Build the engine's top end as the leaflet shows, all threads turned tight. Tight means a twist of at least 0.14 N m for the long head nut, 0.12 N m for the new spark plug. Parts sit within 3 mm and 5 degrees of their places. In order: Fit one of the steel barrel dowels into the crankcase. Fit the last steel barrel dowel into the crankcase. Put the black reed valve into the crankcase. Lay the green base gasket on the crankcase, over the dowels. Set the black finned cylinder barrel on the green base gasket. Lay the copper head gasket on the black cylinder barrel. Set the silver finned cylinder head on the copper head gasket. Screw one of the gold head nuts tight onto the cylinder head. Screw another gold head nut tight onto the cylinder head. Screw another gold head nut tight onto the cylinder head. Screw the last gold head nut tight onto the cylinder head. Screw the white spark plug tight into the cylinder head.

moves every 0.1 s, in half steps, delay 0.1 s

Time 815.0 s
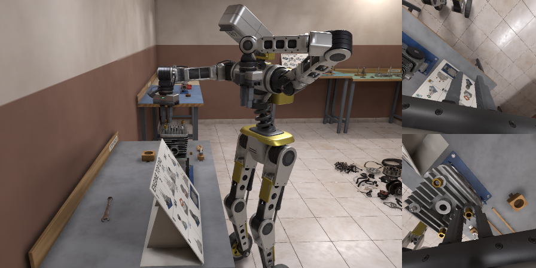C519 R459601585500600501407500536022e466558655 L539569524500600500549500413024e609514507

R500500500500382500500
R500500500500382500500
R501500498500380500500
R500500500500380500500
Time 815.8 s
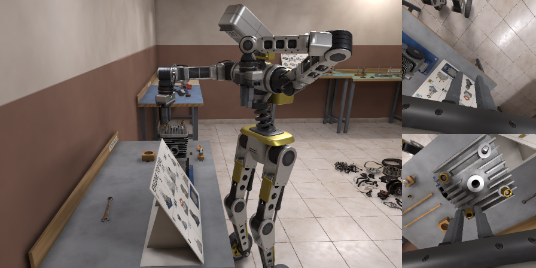C519 R459601585500600500480500402022e466556656 L539569524500600500549500413024e609514507

R500500500500380500500
R500500500500388500500
R500500500500428500500
R500500500500472500478
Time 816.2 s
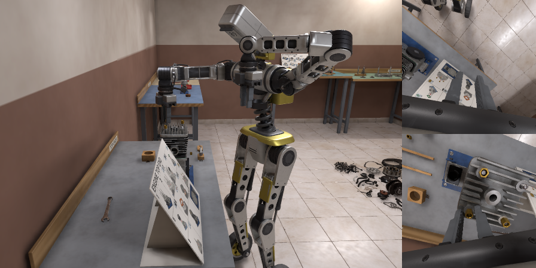C519 R459601585500600501561500421022e466556655 L539569524500600500549500413024e609514507

hold
hold
hold
R500500500500510500500
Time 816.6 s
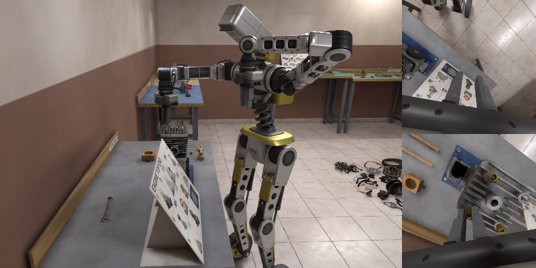C519 R459601585500600501570500429012e466556656 L539569524500600500549500413024e609514507

R500500500500550500500
R500500500500592500500
R500500500500614500500
R500500500500618500500
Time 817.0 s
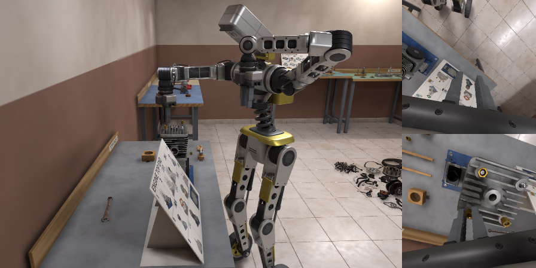C519 R459601585500600500542500409012e466556655 L539569524500600500549500413024e609514507

R500500500500620500500
R499500502500620500500
R499500502502620501500
R499500502502620501500
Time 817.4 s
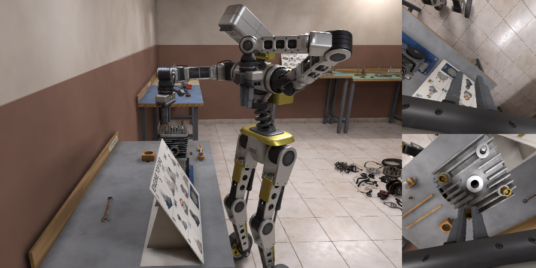C519 R459601584501600500458500409012e466557656 L539569524500600500549500413024e609514507

R499500502502620501500
R499500502502620501500
R499500502502620501500
R499500502502618501500
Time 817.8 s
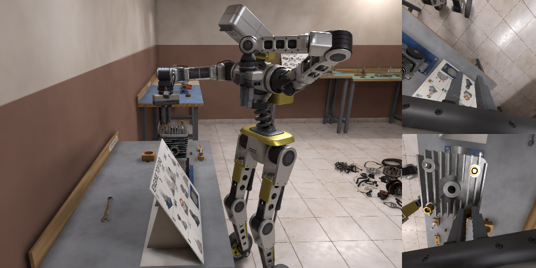C519 R459601584500600500403500475012e466558655 L539569524500600500549500413024e609514507

R501500503502618501500
R501500503502620501500
R501500503502620501500
R501500503502620501500
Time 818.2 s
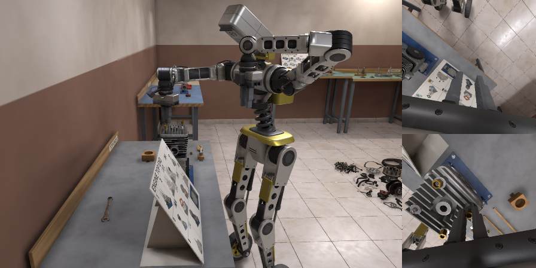C519 R459601584500600500418500558012e466558655 L539569524500600500549500413024e609514507

R502500501500620500500
R502500501500618500500
R502500501502618501500
R502500501502620501500
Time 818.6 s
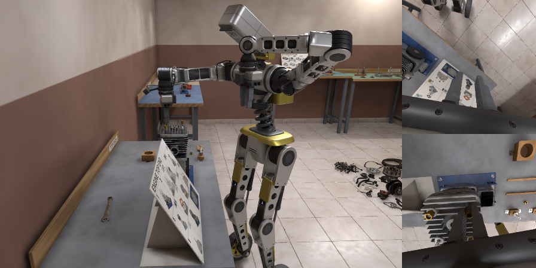C519 R459602584500600500492500600012e466559655 L539569524500600500549500413024e609514507

R502500501500620500500
R502500501500620500500
R502500501500620500500
R500500500500610500500
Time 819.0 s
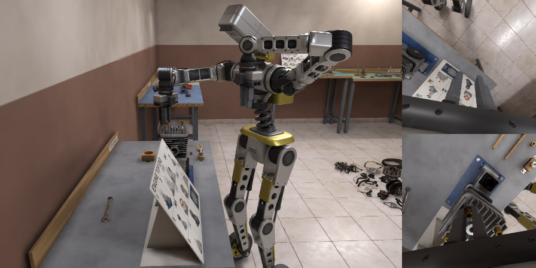C519 R459602585500600500571500570012e466561655 L539569524500600500549500413024e609514507

R500500500500570500500
R500500500500528500500
hold
hold
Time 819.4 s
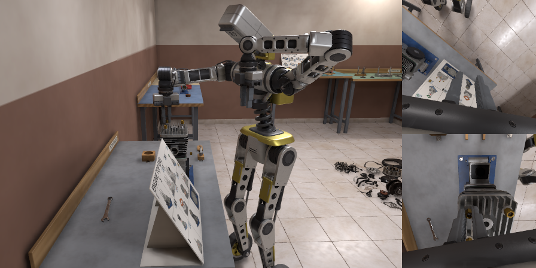C519 R459602585500600500597500524012e467562655 L539569524500600500549500413024e609514507

R500500500500500500510
hold
hold
hold
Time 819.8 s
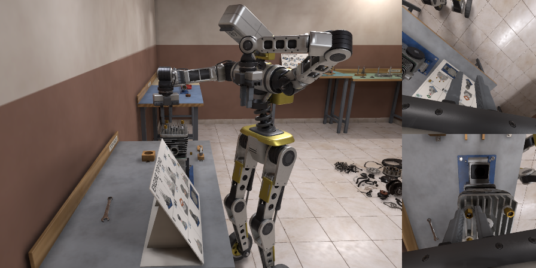C519 R459602585500600500597500524022e467562655 L539569524500600500549500413024e609514507

R500500500500490500500
R500500500500450500500
R500500500500408500500
R500500500500386500500
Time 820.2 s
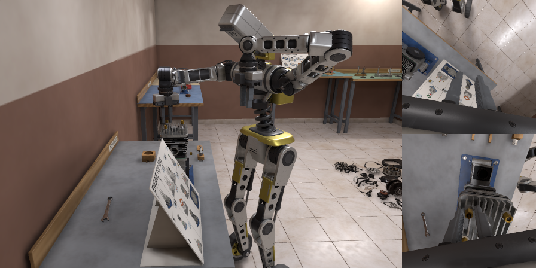C519 R459602585500600500589500547022e466561655 L539569524500600500549500413024e609514507

R500500500500382500500
R500500500500380500500
R500500500500380500500
R500500500501380498500
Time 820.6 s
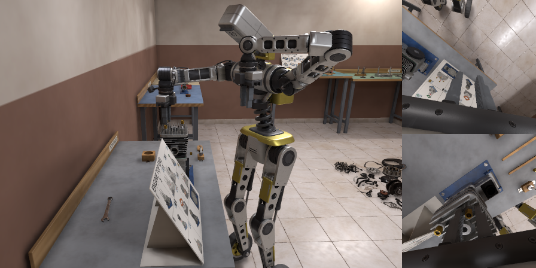C519 R459602585500600500522500598022e466560655 L539569524500600500549500413024e609514507

R500500500501382498500
R500500500500382500500
R500500500498380499500
R500500500498380499500
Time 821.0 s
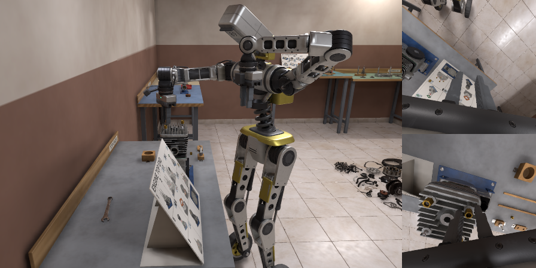C519 R459602585500600501440499580022e466559655 L539569524500600500549500413024e609514507

R500500500500380500500
R500500500500380500500
R501500498500380500500
R500500500500382500500
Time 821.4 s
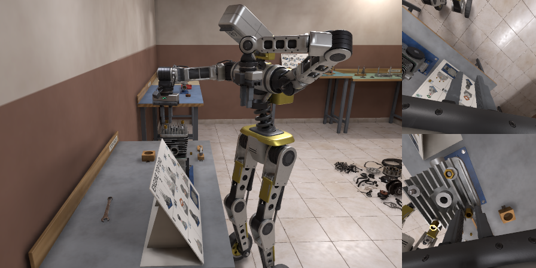C519 R459602585500600500400500505022e466558655 L539569524500600500549500413024e609514507

R500500500500382500500
R500500500500380500500
R500500500501380498500
R500500500501380498500
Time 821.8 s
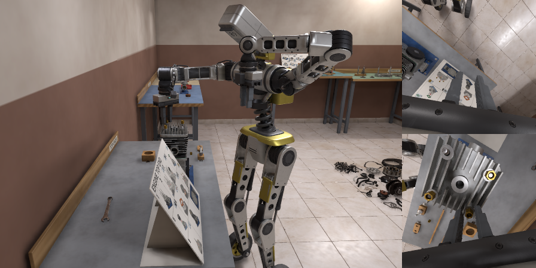C519 R459602585500600500432500426022e466557655 L539569524500600500549500413024e609514507

R500500500498380499500
R500500500498382499500
R500500500500382500500
R500500500500380500500
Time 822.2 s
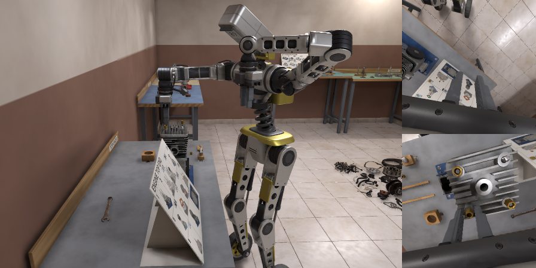C519 R459602585500600500512500401022e466556656 L539569524500600500549500413024e609514507

R500500500500388500500
R500500500500430500500
R500500500500474500478
hold
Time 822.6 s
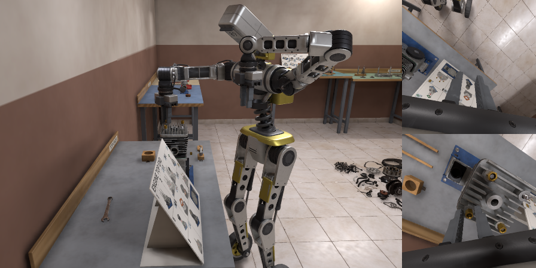C519 R459602585500600500569500428022e466556656 L539569524500600500549500413024e609514507

R500500500500500500500
hold
R500500500500508500500
R500500500500548500500
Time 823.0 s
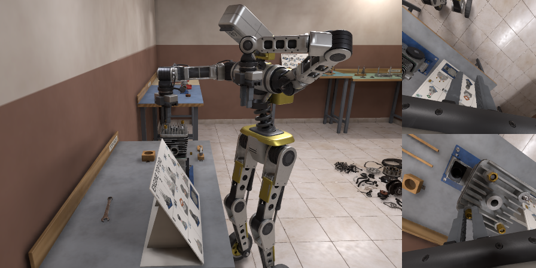C519 R459602585500600500569500428012e466556656 L539569524500600500549500413024e609514507

R500500500500592500500
R500500500500614500500
R500500500500618500500
R500500500500620500500
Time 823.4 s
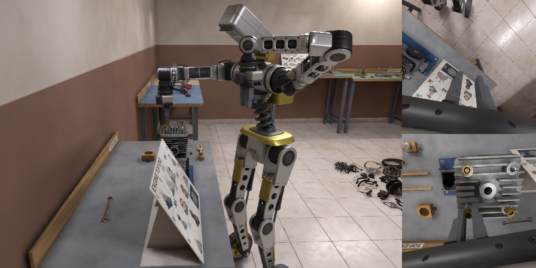C519 R459602585500600500511500401012e466556656 L539569524500600500549500413024e609514507

R500500500500620500500
R499500502502620501500
R499500502502620501500
R499500502500620500500
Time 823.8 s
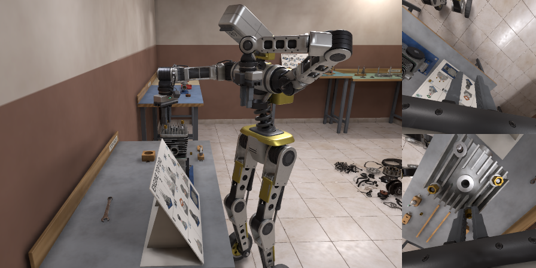C519 R459602584500600500431500428012e466557656 L539569524500600500549500413024e609514507

R499500502500618500500
R499500502500618500500
R499500502500620500500
R499500502500620500500
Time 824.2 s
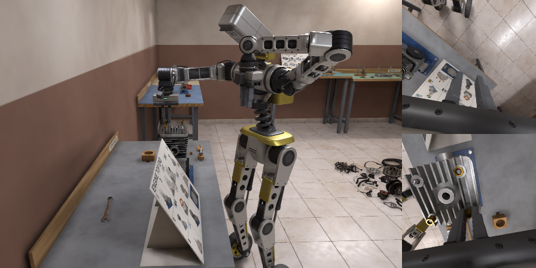C519 R459602584500600500400500507012e466558656 L539569524500600500549500413024e609514507

R501500503502620501500
R502500501502620501500
R502500501500618500500
R502500501500618500500
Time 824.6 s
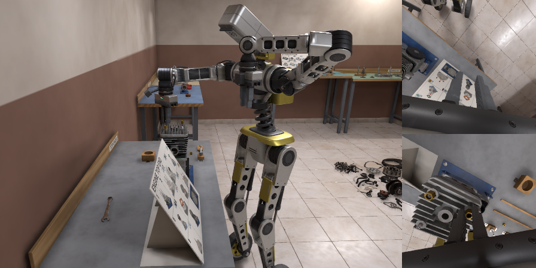C519 R459602584500600500441500581012e466559655 L539569524500600500549500413024e609514507

R502500501500620500500
R502500501500620500500
R502500501500618500500
R502500501500618500500
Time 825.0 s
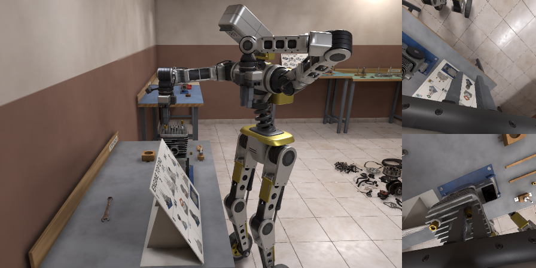C519 R459602585500600500524500597012e466560655 L539569524500600500549500413024e609514507

R502500501500620500500
R500500500500620500500
R500500500500612500500
R500500500500570500500
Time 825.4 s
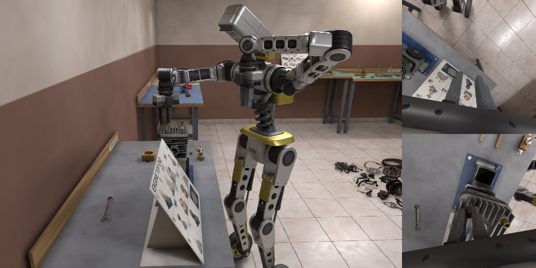C519 R459602585500600500590500545012e466561655 L539569524500600500549500413024e609514507

R500500500500526500500
hold
hold
R500500500500500500510
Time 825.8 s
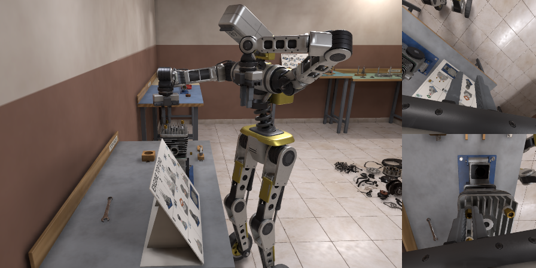C519 R459602585500600500597500525012e467562655 L539569524500600500549500413024e609514507

hold
hold
hold
R500500500500492500500
R500500500500452500500
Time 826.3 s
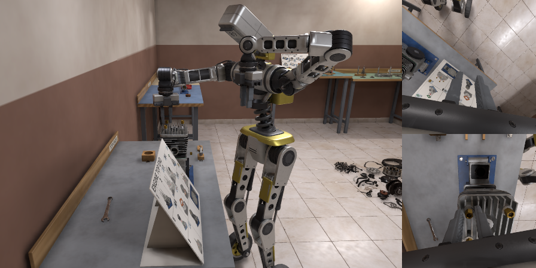C519 R459602585500600500597500525022e467562655 L539569524500600500549500413024e609514507

R500500500500408500500
R500500500500386500500
R500500500500382500500
R500500500500380500500
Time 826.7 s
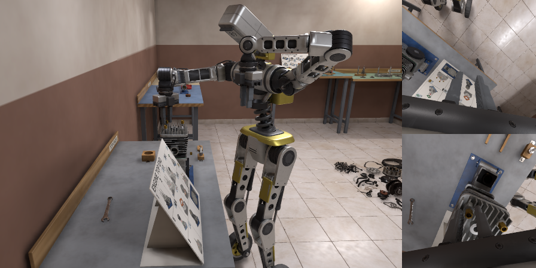C519 R459602585500600500569500572022e466561655 L539569524500600500549500413024e609514507

R500500500500380500500
R500500500500380500500
R500500500501380498500
R500500500501380498500
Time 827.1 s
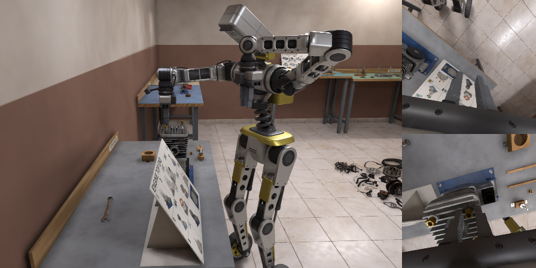C519 R459602585500600500489500599022e466560655 L539569524500600500549500413024e609514507

R500498500498382499500
R500500500498382499500
R500500500500380500500
R501500498500380500500
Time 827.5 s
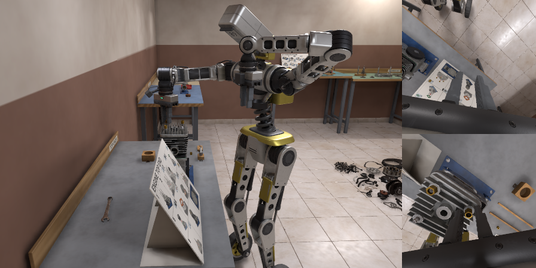C519 R459602585500600500417500556022e466559655 L539569524500600500549500413024e609514507

R500500500500380500500
R500500500500380500500
R500500500498382499500
R500500500498382499500
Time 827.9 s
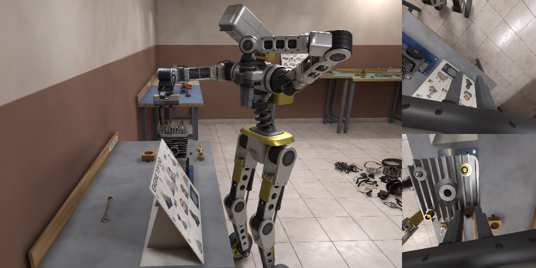C519 R459602585500600501404500472022e466558655 L539569524500600500549500413024e609514507

R500500500500380500500
R500500500500380500500
R500500500500380500500
R500500500500382500500
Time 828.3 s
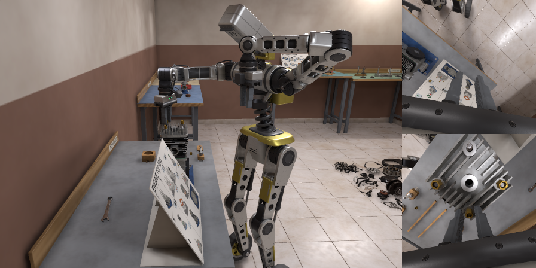C519 R459602584500600500460500409022e466557656 L539569524500600500549500413024e609514507

R500500500500382500500
R500500500500380500500
R500500500500388500500
R500500500500428500500
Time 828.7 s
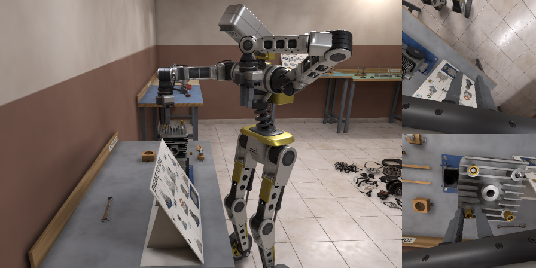C519 R459602585500600500544500410022e466556656 L539569524500600500549500413024e609514507

R500500500500472500478
hold
hold
hold
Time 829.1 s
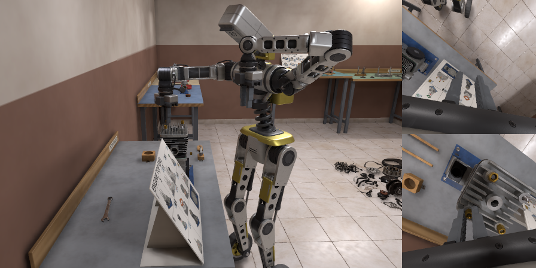C519 R459602585500600500570500429012e466556656 L539569524500600500549500413024e609514507

R500500500500508500500
R500500500500546500500
R500500500500586500500
R500500500500606500500
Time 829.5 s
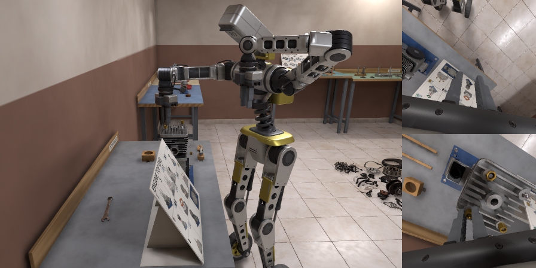C519 R459602585500600500560500420012e466556656 L539569524500600500549500413024e609514507

R500500500500610500500
R500500500500610500500
R500500500500610500500
R500500500500610500500
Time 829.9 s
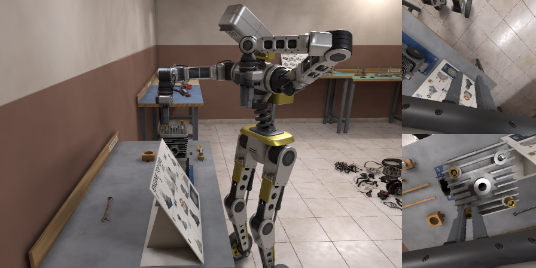C519 R459602584500600500486500401012e466557656 L539569524500600500549500413024e609514507

R499500502500610500500
R499500502500610500500
R499500502500610500500
R499500502500612500500
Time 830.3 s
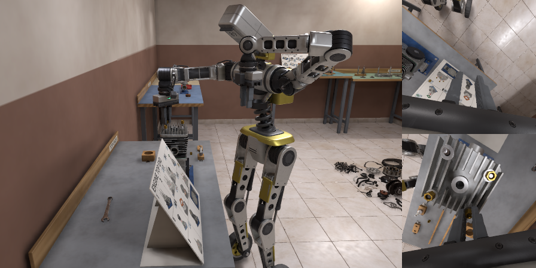C519 R459602584500600500419500442012e466558656 L539569524500600500549500413024e609514507

R499500502500612500500
R499500502502610501500
R500500500502610501500
R502500501500610500500
